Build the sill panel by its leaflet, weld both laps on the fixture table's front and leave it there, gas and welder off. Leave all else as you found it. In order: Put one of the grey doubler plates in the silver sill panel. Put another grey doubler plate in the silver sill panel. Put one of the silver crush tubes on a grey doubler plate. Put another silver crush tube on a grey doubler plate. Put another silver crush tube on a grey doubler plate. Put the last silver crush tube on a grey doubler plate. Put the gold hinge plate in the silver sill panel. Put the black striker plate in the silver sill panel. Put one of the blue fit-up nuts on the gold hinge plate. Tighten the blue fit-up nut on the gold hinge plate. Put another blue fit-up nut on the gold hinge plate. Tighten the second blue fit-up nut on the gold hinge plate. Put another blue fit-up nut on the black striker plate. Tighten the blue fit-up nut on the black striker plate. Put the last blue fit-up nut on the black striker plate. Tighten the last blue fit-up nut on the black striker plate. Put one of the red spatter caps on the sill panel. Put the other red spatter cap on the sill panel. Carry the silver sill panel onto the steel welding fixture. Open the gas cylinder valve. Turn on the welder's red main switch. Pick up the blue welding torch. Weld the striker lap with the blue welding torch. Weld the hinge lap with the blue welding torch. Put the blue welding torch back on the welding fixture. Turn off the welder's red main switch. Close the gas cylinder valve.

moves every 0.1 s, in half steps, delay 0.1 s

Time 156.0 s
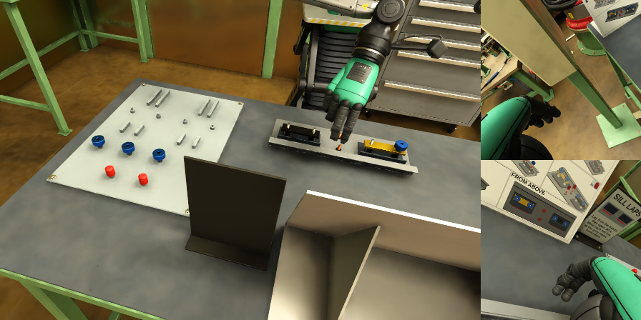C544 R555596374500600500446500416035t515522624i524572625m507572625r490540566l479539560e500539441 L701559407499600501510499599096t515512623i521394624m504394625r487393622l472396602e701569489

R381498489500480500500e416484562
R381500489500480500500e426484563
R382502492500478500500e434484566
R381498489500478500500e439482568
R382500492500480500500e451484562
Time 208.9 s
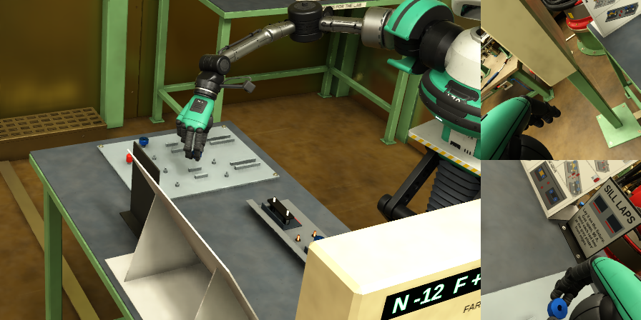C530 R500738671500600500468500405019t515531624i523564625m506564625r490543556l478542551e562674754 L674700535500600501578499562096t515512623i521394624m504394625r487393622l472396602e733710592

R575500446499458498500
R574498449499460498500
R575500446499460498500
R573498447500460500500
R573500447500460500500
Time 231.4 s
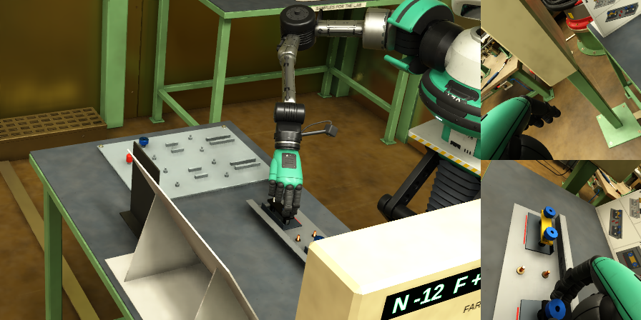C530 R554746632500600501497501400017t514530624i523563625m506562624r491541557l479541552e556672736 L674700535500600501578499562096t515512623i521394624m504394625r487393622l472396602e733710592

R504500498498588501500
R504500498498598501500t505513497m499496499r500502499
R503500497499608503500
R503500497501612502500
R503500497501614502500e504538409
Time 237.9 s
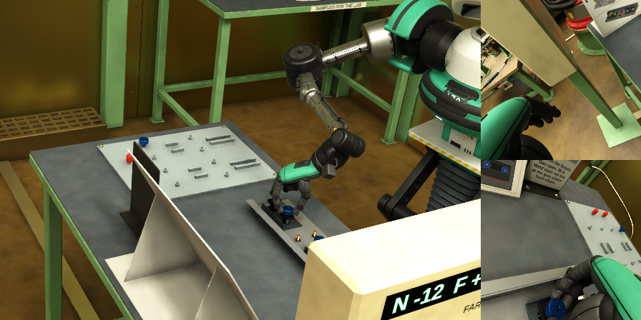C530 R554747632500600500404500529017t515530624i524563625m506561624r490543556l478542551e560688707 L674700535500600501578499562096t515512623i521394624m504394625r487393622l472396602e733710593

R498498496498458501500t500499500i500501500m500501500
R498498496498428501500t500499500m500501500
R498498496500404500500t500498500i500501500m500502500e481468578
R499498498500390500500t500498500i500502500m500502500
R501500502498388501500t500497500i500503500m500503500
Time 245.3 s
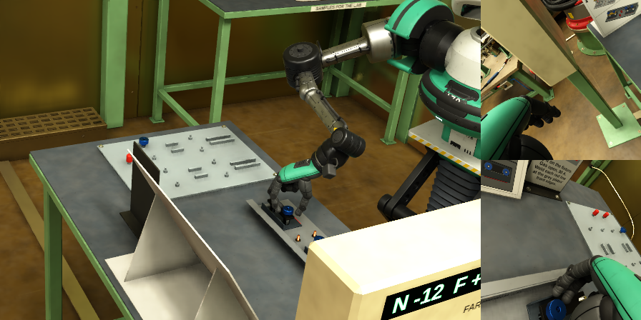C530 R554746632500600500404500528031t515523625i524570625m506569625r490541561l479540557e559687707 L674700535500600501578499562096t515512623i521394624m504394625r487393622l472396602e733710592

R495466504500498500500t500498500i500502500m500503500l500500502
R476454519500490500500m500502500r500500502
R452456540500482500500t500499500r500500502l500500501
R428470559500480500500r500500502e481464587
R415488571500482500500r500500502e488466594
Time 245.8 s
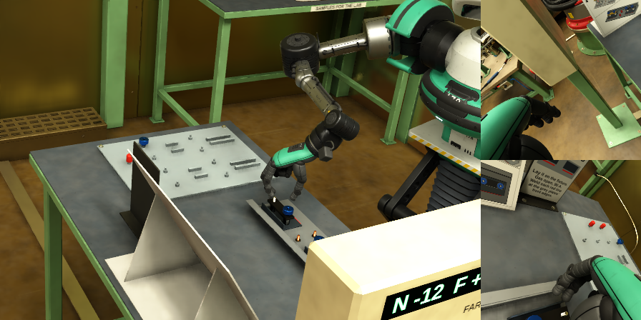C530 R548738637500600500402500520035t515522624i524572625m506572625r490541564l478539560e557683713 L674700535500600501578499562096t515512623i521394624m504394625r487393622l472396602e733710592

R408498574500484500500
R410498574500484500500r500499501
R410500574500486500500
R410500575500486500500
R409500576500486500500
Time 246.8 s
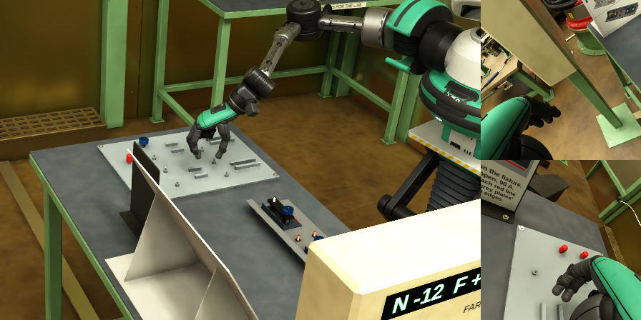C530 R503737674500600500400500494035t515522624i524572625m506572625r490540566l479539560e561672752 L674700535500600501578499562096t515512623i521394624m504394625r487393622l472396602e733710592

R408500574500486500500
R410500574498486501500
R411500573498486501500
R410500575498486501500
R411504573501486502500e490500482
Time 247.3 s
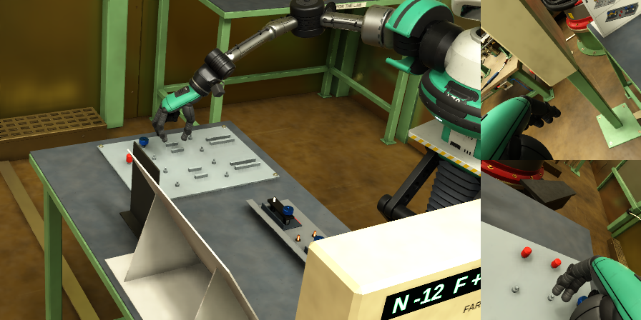C530 R480737693501600500402501481035t515522624i524572625m506572625r490540566l479539560e563671757 L674700535500600501578499562096t515512623i521394624m504394625r487393622l472396602e733710592

R415512567501486502500e485504470
R430520554501486502500
R448526542498490501500
R473520523
R490508507501498502500
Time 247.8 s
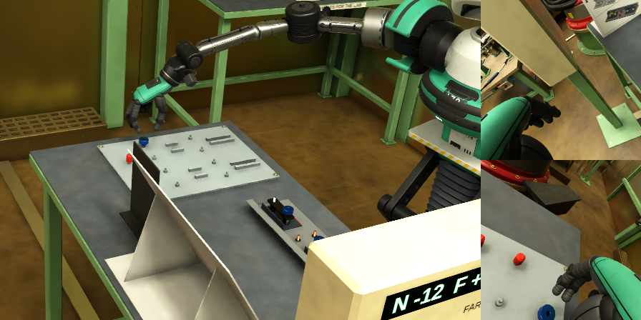C530 R462741707501600500404500471035t515522624i524572625m506572625r490540566l479539560e560673750 L674700535500600501578499562096t515512623i521394624m504394625r487393622l472396602e733710592

hold
hold
hold
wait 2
R502500499
hold
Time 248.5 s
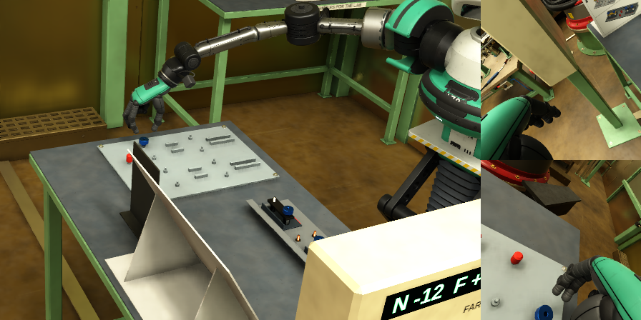C530 R462742707500600500405500470035t515522624i524572625m506572625r490540566l479539560e560674749 L674700535500600501578499562096t515512623i521394624m504394625r487393622l472396602e733710592

hold
R500500500
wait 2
R500512500
R501526502
R501532502
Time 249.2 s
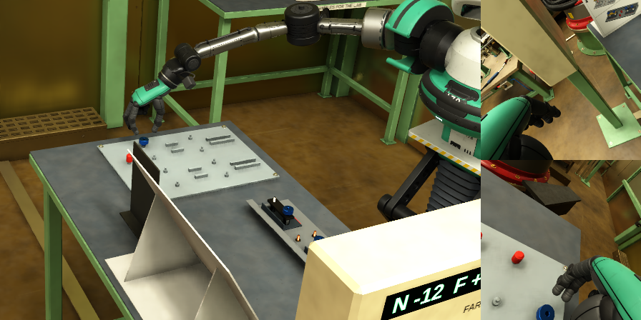C530 R462743707500600500405500470035t515522624i524572625m506572625r490540566l479539560e560674748 L674700535500600501578499562096t515512623i521394624m504394625r487393622l472396602e733710592

R500530500t500503500i500498500m500497500
R500528500i500499500m500499500
R500524500t501508499i500497500m500497500r500501498l500500498
R500514500t500501500i500501500m499500500r500501500l501500500
R500506500t500504499i500498500m500498499l501500500
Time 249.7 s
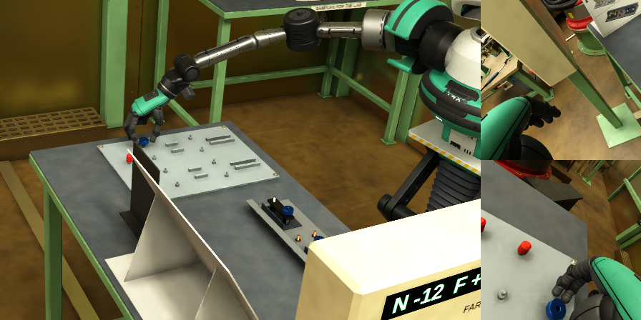C530 R462750708500600500405500470027t515527624i524569625m506569625r490540565l478539559e559677746 L674700535500600501578499562096t515512623i521394624m504394625r487393622l472396602e733710592

Rt500498500m500499500r500500501l500500501
Rt500501500m500498500
Rt500502500i500496500m500496500
Ri500496500m500496500
Rt500503500i500496500m500496500
Rt500501500i500501500m501500500
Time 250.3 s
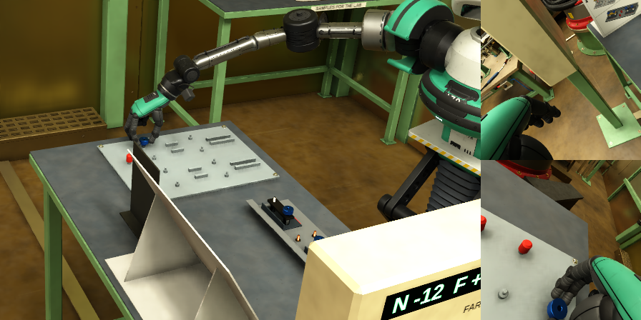C530 R462751708500600500405500470022t515529624i524565625m506565625r490541566l479539560e559678746 L674700535500600501578499562096t515512623i521394624m504394625r487393622l472396602e733710592

Rt500505499i499499499m500499499r500500499l500500498
Rt501509497i499497499m500497498r500500497l501500497
Rt501509497m499495498
Ri500495499r500500497l501501497
Rm500495498r500500497
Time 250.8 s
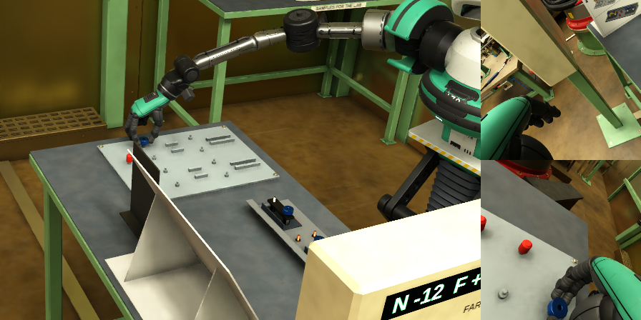C530 R462751708500600500405500470019t516531623i523565625m506565625r490541563l479539557e559678746 L674700535500600501578499562096t515512623i521394624m504394625r487393622l472396602e733710592

Rt500507499l500500498
Rr500500497l500500498
Rt500506498i499498499m500496499l500500498
Rt500505499i499499500m500497500r500501497l500501498
R500490500l500501498
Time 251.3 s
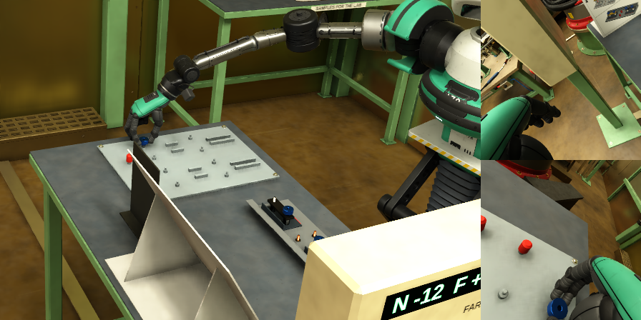C530 R462751708500600500405500470019t516531624i524564625m506565624r491540559l479540554e559678746 L674700535500600501578499562096t515512623i521394624m504394625r487393622l472396602e733710592

R500474500500498500500m500497499r499501498
R502458499500490500500t500506498i500497499m500496498r499501499l500501499
R508448494500476500500
R519448488500466500500
R532456478499462498500
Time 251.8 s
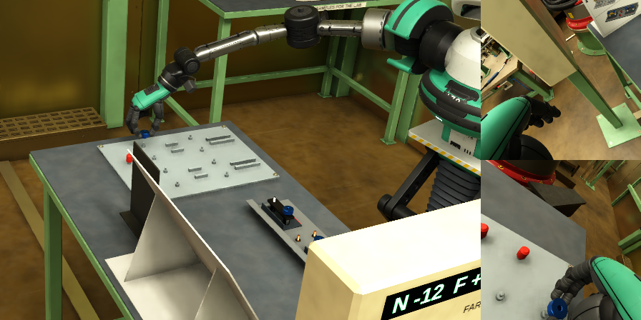C530 R462744707500600500407500463019t516531624i524564625m506565625r490542557l478542551e560675749 L674700535500600501578499562096t515512623i521394624m504394625r487393622l472396602e733710592

R547470467499460498500t500508499i500497500m500495499r500501499
R561484454499460498500t500509498i499496499
R571494448500460500500t500510498
R577498445500460500500m499494498e511488526
R577500445499458498500
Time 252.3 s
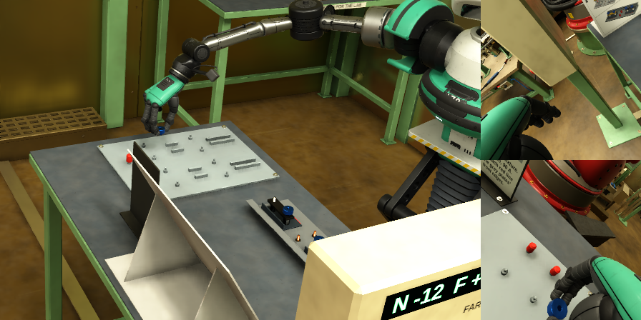C530 R475737698500600501425500434018t515531624i523563625m507565625r490543556l478542551e563673756 L674700535500600501578499562096t515512623i521394624m504394625r487393622l472396602e733710592

R576500444499458498500
R576502444499458498500
R577500445499460498500
R575500446499460498500
R575500446499460498500
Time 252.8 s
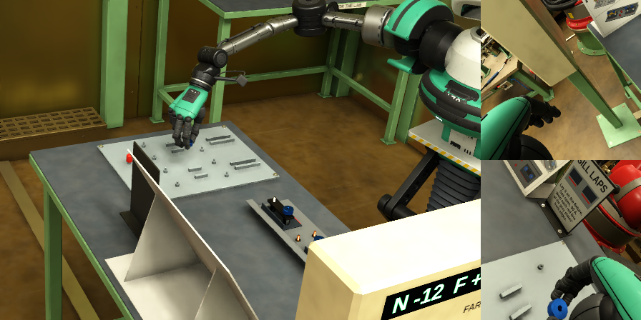C530 R494737684499600501453500412018t515531624i523563625m506564625r490543556l478542551e565671760 L674700535500600501578499562096t515512623i521394624m504394625r487393622l472396602e733710592

R576500444499460498500
R576500444499460498500
R577500445499460498500
R575500446500458500500e491502484
R575498446500458500500
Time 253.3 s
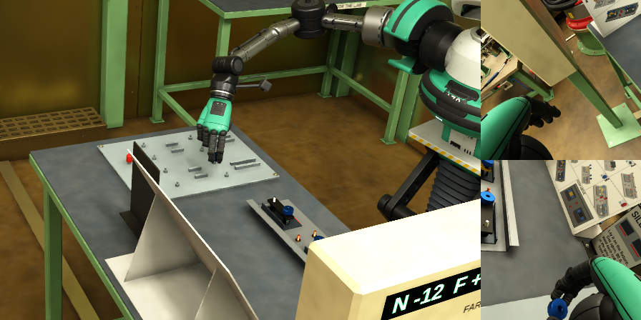C530 R512737670500600500486500401018t515531624i523563625m506564625r490543556l478542551e564673758 L674700535500600501578499562096t515512623i521394624m504394625r487393622l472396602e733710592

R574498444499460498500
R574500444499460498500
R574500444499460498500
R575502446500460500500
R575506446500460500500
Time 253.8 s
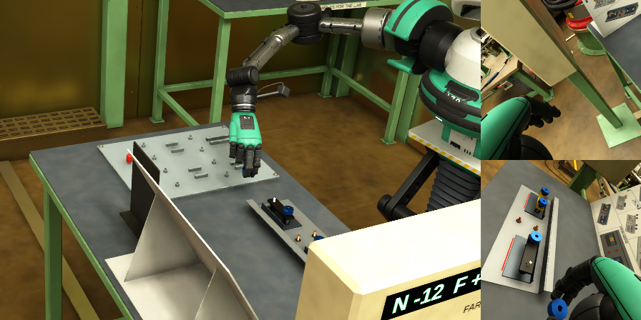C530 R531737656500600500521500402018t515531624i523563625m506564625r490543556l478542551e561675752 L674700535500600501578499562096t515512623i521394624m504394625r487393622l472396602e733710592

R566512452500464500500e486512458
R553516460499470498500e488508462
R535516474500478500500e493508473
R517514488
Rt499510497i500496499
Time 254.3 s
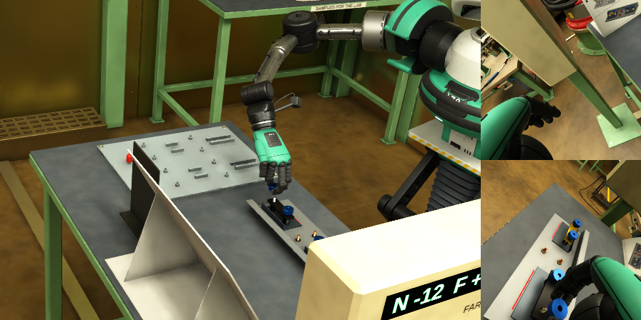C530 R546741645500600500548500412018t515531624i523563625m506564625r490543556l478542551e558678742 L674700535500600501578499562096t515512623i521394624m504394625r487393622l472396602e733710592

hold
hold
hold
R503506501t500512496i499496499m500493497
R503510503i499495499
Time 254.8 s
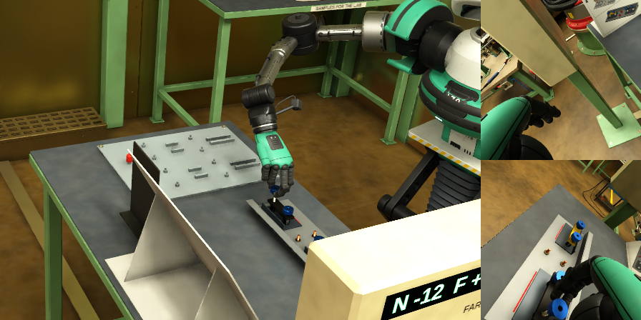C530 R546741645500600500549500413018t515531624i524563625m506564625r490543556l478542551e558679742 L674700535500600501578499562096t515512623i521394624m504394625r487393622l472396602e733710592

R503512503t500513496m500492497
R500510500i499494499
R500510500
R500510500
R500512500
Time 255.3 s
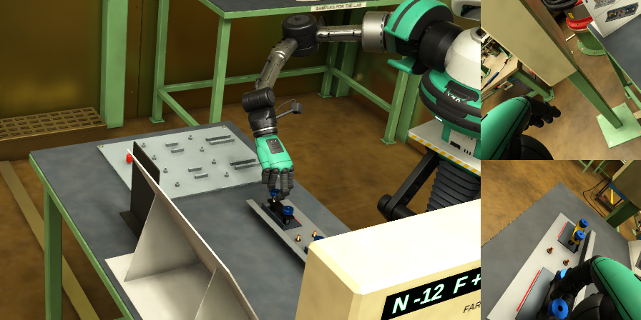C530 R547744645500600500549500413017t514531624i524563625m506564625r490543556l478542551e558680742 L674700535500600501578499562096t515512623i521394624m504394625r487393622l472396602e733710592

R500514500500504500500
R500510500499522498500
R500504500500544500500
R500504500500564500500
R498504501501576502500t502513496i499496498
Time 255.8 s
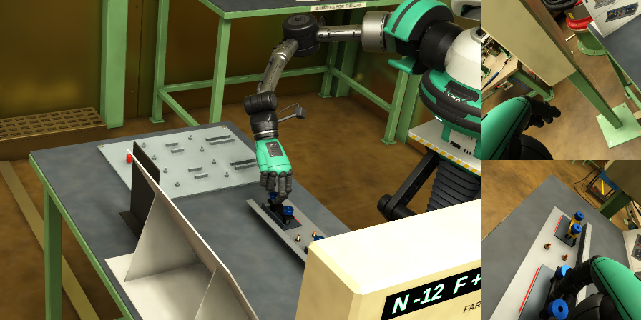C530 R547746645500600500536500407017t514531624i523562625m506564625r490543556l478542551e559680744 L674700535500600501578499562096t515512623i521394624m504394625r487393622l472396602e733710592

R498504501500582500500
R498504501500584500500
R498502501500586500500
R499502503500592500500
R498502501501602502500
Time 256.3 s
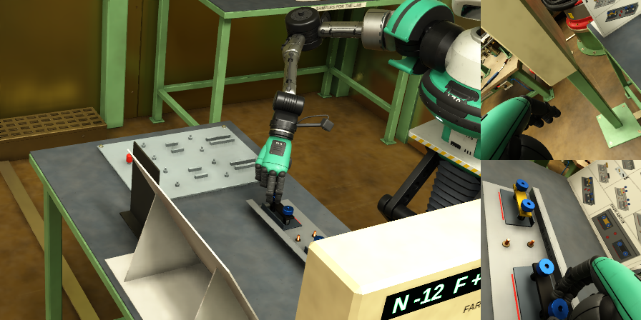C530 R547746645501600500469501405017t515531624i523563625m506564625r490543556l478542551e561678750 L674700535500600501578499562096t515512623i521394624m504394625r487393622l472396602e733710592

R498502501501610502500
R498502501501614502500
R496502502501616502500e492546416
R497502503501618502500
R499502503501606502500
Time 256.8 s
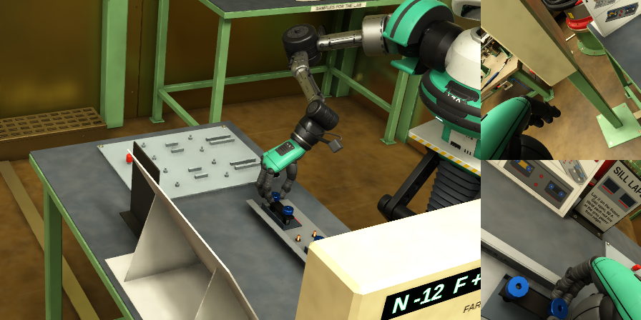C530 R547746645501600499406501466018t515531624i523563625m506564625r490543556l478542551e560688738 L674700535500600501578499562096t515512623i521394624m504394625r487393622l472396602e733710592

R499502503503582501500
R499502503502550499500e504516453
R500502504502524499500
hold
hold
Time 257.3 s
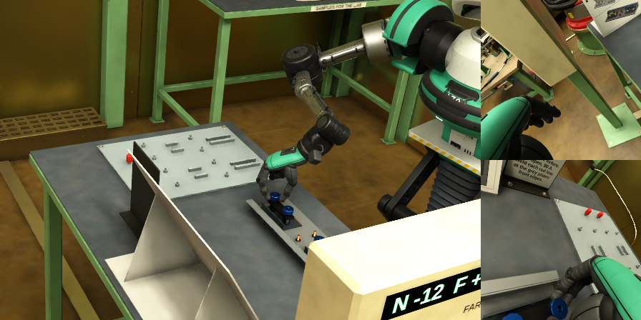C530 R547747645500600499403500526018t516531624i523563625m506564625r490543556l478542551e561695723 L674700535500600501578499562096t515512623i521394624m504394625r487393622l472396602e733710592

R499500503502478499500t500511497m500494498
R499500503502454499500t500504499i500498500m500498499
R498498501500422500500t500499500i500501500m500501500
R498498501498400501500t499499500i500501500m500502500e496458587
R500498500498388501500t499499500i500502500m500502500
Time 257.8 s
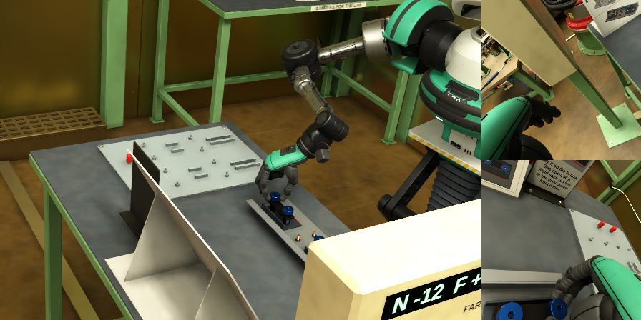C530 R547746645500600500400500499019t517530624i524564625m506564625r490543556l478542551e560692730 L674700535500600501578499562096t515512623i521394624m504394625r487393622l472396602e733710592

R500498500500386500500t499499500i500503500m500503500
R499496498500384500500t499499500
R502496499497386499500i500501500e505450552
R500496500497396499500
R498496501496408500500t500499500r500499501l500499501
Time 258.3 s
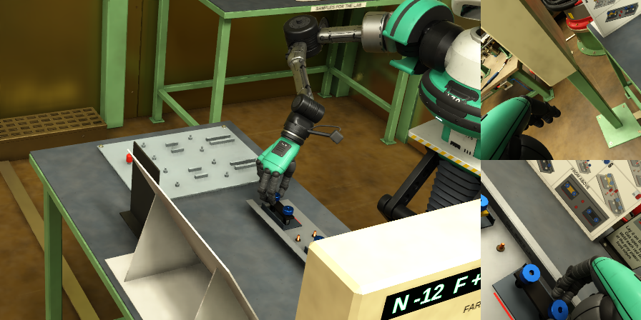C530 R547747645500600502444502417025t516527624i523567625m506567625r490543556l478542551e561681748 L674700535500600501578499562096t515512623i521394624m504394625r487393622l472396602e733710592

R497498499497414499500i500501500m500501500r500499502l500498502
R497498499497416499500t500498500l501498503
R499496498497414499500r500499505l501499505
R499496498497410499500t499499500i500501500
R499496498497400499500l500500503
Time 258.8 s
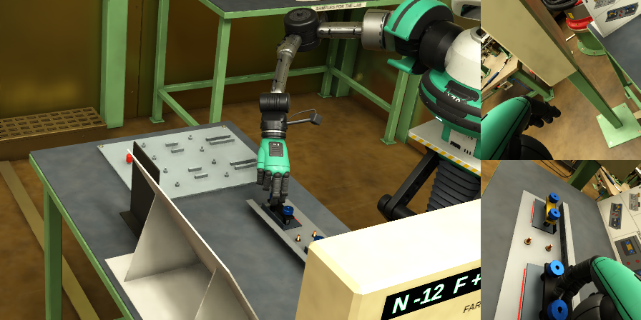C530 R547747645500600501516501401028t516526624i524568625m506568625r490541559l479539555e560678746 L674700535500600501578499562096t515512623i521394624m504394625r487393622l472396602e733710592

R501498497497394499500r500500502l500500502e484516422
R502498499499388498500r500500502l500500502
R500498500500388500500t500505500i500497500m501496500r500499503
R500498500500386500500
R499500498500400500500i500496500m500496500r500500502e499496400
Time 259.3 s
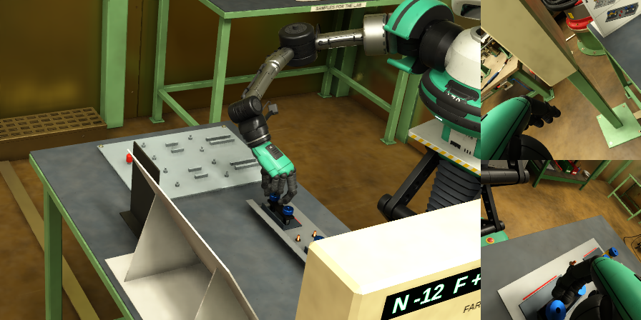C530 R547746645500600499588500452027t515526624i524568625m506568625r490540564l478539559e556682727 L674700535500600501578499562096t515512623i521394624m504394625r487393622l472396602e733710592

R501498497503424501500t500499500i500496500m500497500
R502498499503466501500t500503499i500501500m499500500
R500498500503510501500t500509498i500499499m500499499r500500498l501500499
R499500503503554501500t501515496i499497499m500497498r500500497l501500497
R501500502501588502500t501515496m500496498r500500497
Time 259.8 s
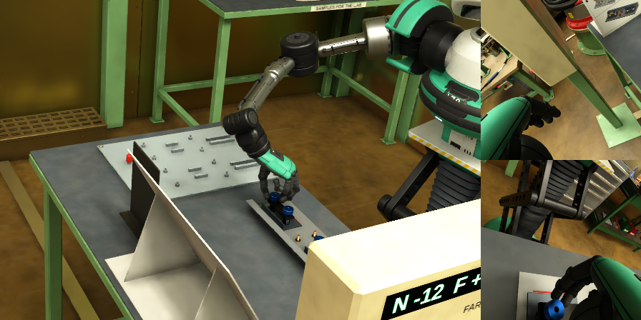C530 R547746644501600500600499498022t515527624i524564625m506564625r490540566l479539559e556682714 L674700535500600501578499562096t515512623i521394624m504394625r487393622l472396602e733710592

R503500503501608502500i499495499r500500497l501500498e502496606
R503498501500614500500r500500497l500500498
R503498501500614500500t504513497r500500497l500500498
R503500501498614501500t505514497i499495499m500496500r500500497l500500498
R502500499498608501500r500501497l500501498e515472576
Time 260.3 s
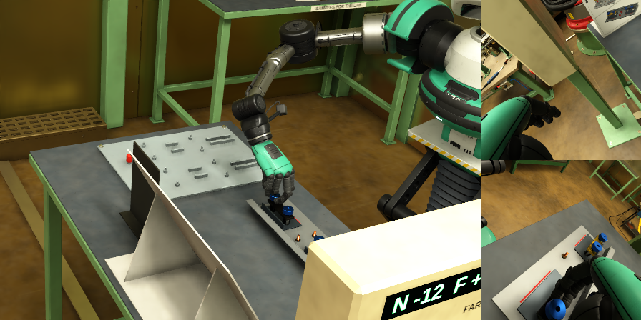C530 R546746645500600501564501423018t513529624i523564625m506562623r490540561l479540555e557681736 L674700535500600501578499562096t515512623i521394624m504394625r487393622l472396602e733710592

R504500498498598501500i499494498m500496499l500501498
R504500498498590501500
R504500498498586501500t505514496r500501498l500501498
R504500498498584501500
R506500498498586501500
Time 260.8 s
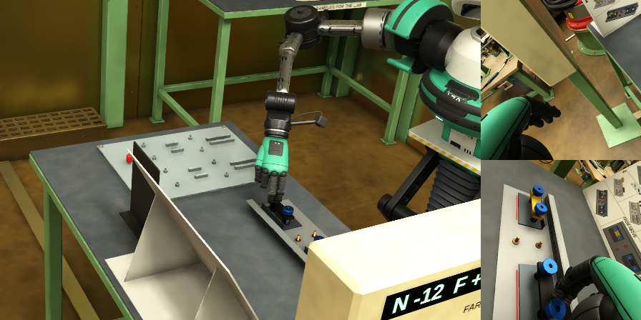C530 R546746645500600501486501401018t513530624i523564625m506561624r490541557l478541552e560676749 L674700535500600501578499562096t515512623i521394624m504394625r487393622l472396602e733710593

R505500496498596501500r499501499
R503500497498608501500
R502498495498614501500
R502498495499614503500
R502498495501614502500
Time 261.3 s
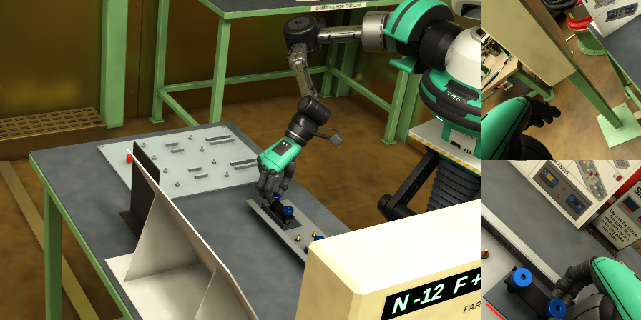C530 R547746645501600500416501445018t514530624i523564625m506562624r490542556l478542551e560683743 L674700535500600501578499562096t515512623i521394624m504394625r487393622l472396602e733710593

R502498495501608502500e499542400
R502498495501586502500
R500498496501560502500
R500498496501532502500
hold
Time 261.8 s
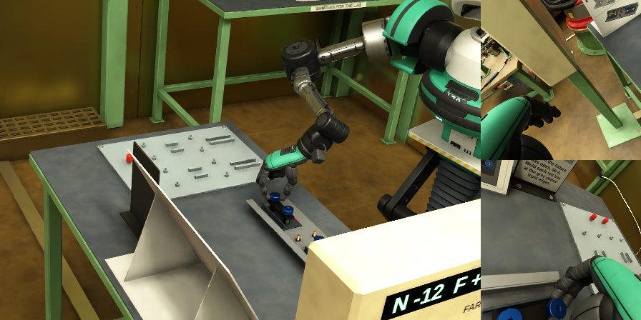C530 R547746645501600500402501522018t514530624i523564625m506562624r490542556l478542551e560693724 L674700535500600501578499562096t515512623i521394624m504394625r487393622l472396602e733710592

R500498496498502501500
Rt505512497m500495498r500501500
hold
R498498496498486501500t502506498i500497499m500497499
R498498496498464501500t499500500i500501500m500501500r500499500
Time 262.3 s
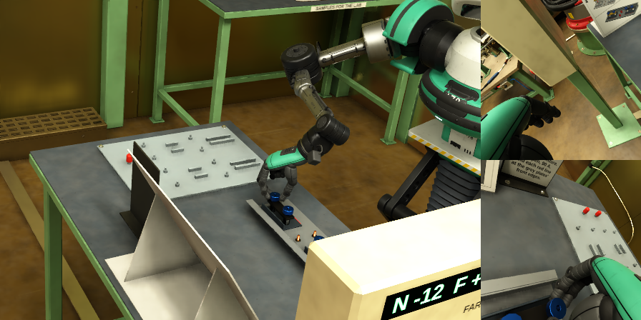C530 R547746645501600501404500527018t515531624i523564625m506562624r490543556l478542551e560693722 L674700535500600501578499562096t515512623i521394624m504394625r487393622l472396602e733710592

R498498496498436501500t499499500e492472553
R498498496498410501500t500499500i500502500m500502500
R499500498498394501500t500498500i500502500m500502500
R500500500498388501500t500498500i500502500m500502500
R500498500498386501500i499500500e508452579
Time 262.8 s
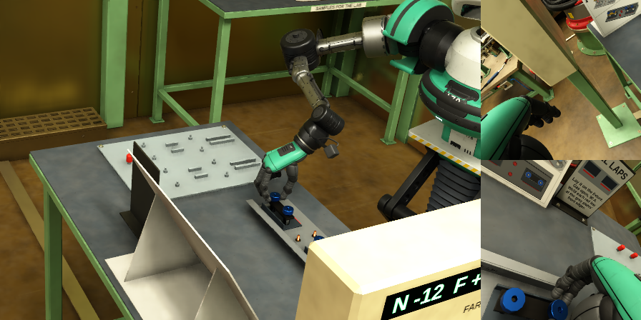C530 R547746644500600501405501469023t515528624i524566625m506565624r490542556l478542551e559687736 L674700535500600501578499562096t515512623i521394624m504394625r487393622l472396602e733710592

R500498500497386499500i500499500
R500498500497394499500t500499500i500500501m500501500r500499502l500499502e504456540
R498498501497406499500m500502500r500499504l500499503
R498496501497416499500t500499500i500501500
R498498501499420498500
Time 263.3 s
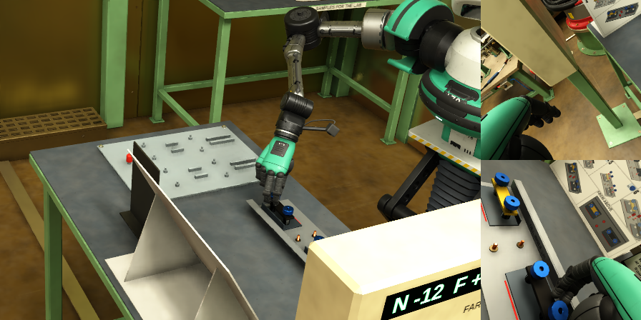C530 R547746645500600501468501405027t514526624i523567625m506567625r490541558l478541553e561677749 L674700535500600501578499562096t515512623i521394624m504394625r487393622l472396602e733710592

R498498501499420498500i500501500r500500502l500500502
R499498498499418498500t501499500
R500500500499408498500r500500502l501498503
R502500499499398498500m500500501r500500502l501498503
R501498497497390499500r500500502l501499503
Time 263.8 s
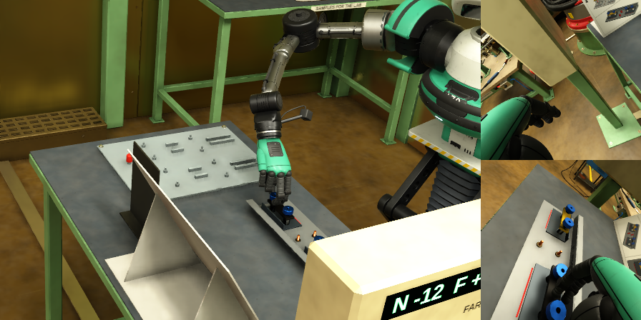C530 R547746645500600501537501407029t515525624i523568625m506568625r490541562l478540556e559678743 L674700535500600501578499562096t515512623i521394624m504394625r487393622l472396602e733710593

R501498497499388498500t500502500i500498500m500499500r500499504l500500503e486512402
R500500500500386500500t500505500i500495500m500495500
R500500500503390501500i500495500m500495500r500500502
R500500500503410501500t500501500i500498500m500498500
R502498499503438501500t500504499m500500499r500500499l501500499
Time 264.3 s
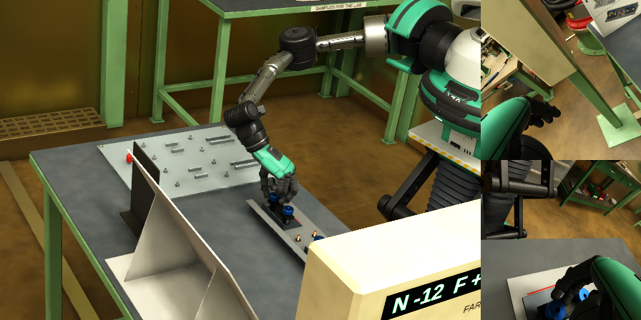C530 R547746644500600499597500477022t515527625i523564625m506565626r490540566l478539560e556682720 L674700535500600501578499562096t515512623i521394624m504394625r487393622l472396602e733710592

R501500502503484501500t500509497i500497498m500498498r500500497l501501497e501494482
R501500502503528501500t501514496i499494498m500496498
R499500503501570502500r500500497l501500497
R501500502500596500500i499494498m500497499r500500497l501500498e499498594
R503498503500610500500t503513497i499493499r500500497l500500498
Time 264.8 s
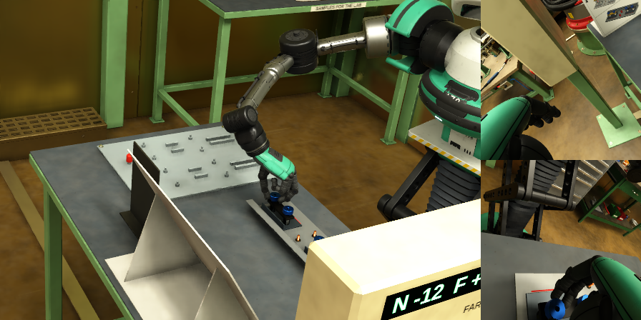C530 R546746644500600500598500480018t514530624i523564625m506561623r490540563l479539557e556681718 L674700535500600501578499562096t515512623i521394624m504394625r487393622l472396602e733710592

R503498503500614500500t504512497m500497499r500500497l500500498
R503498501500612500500t505512497r500500497l500500498
R503498501500610500500t506513497i499494498l500501498e514476583
R504500500500600500500r500501498l500501498
R504500500498590501500t507513497l500501498
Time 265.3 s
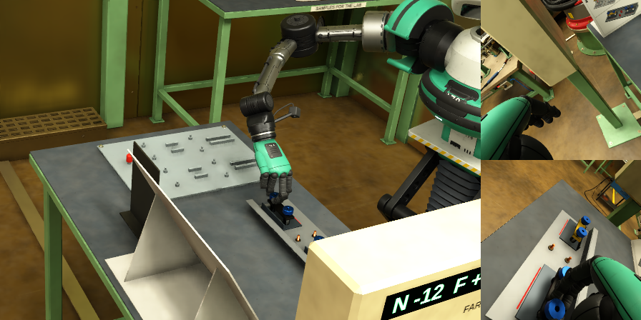C530 R546746645500600501541501409017t513530624i524563625m506560623r490540559l479540553e558678742 L674700535500600501578499562096t515512623i521394624m504394625r487393622l472396602e733710592

R506500499498584501500
R506500499498582501500r499501499l500501499
R506498498498582501500
R506500498498584501500
R505500496498596501500t507512496i499493498r500501499
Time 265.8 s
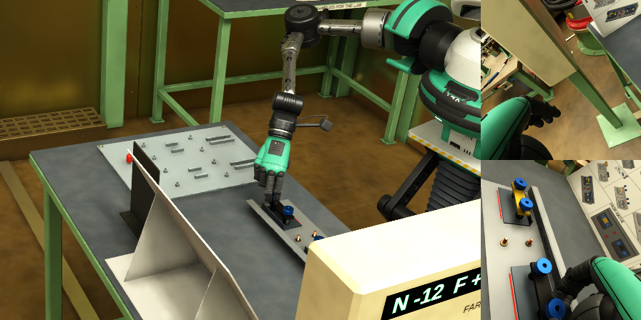C530 R546746645500600501470501405017t513530624i523563625m506561623r490541557l478541551e560676749 L674700535500600501578499562096t515512623i521394624m504394625r487393622l472396602e733710592

R505498496498608501500
R504498494498614501500
R504498494499614503500
R504498494501614502500e492542401
R503498492501606502500
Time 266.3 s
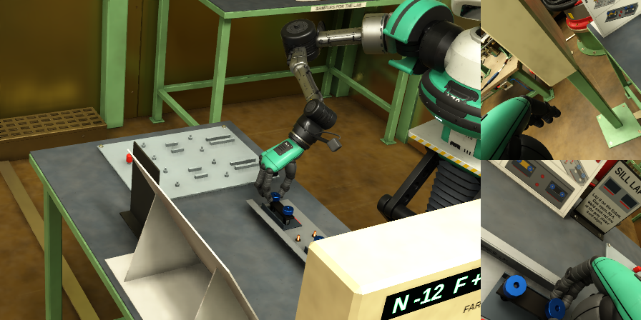C530 R546746645501600500407501464017t514530624i524563625m506560623r490542556l478542551e559685739 L674700535500600501578499562096t515512623i521394624m504394625r487393622l472396602e733710592

R503496492501584502500t507512497r500501499
R501496493501556502500
R499498494501530502500
R499498494
hold
